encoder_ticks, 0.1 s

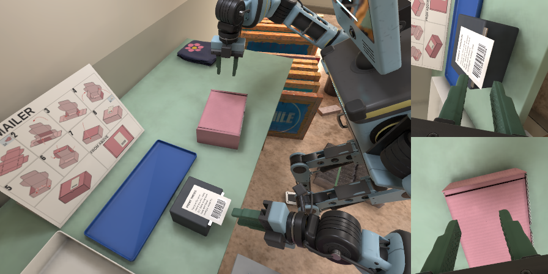R joints 150 21 -94 78 -68 99 -26, 564 -100 187, 0 0 -100, -99 11 0, 47. L joints 133 104 -94 131 76 -34 -74, 494 416 107, 83 -27 -49, -47 15 -87, 28. Torso joints 265. Base. Camera 546 629 641, 9 -65 -75, -99 -12 -2
3760,2283,975,2930,1275,3178,1756,47,3560,3235,974,3538,2916,1663,1206,28,265,0,0,2048

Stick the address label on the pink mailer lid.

3760,2283,975,2931,1275,3178,1757,47,3539,3163,934,3521,2761,1711,1348,25,265,0,0,2048
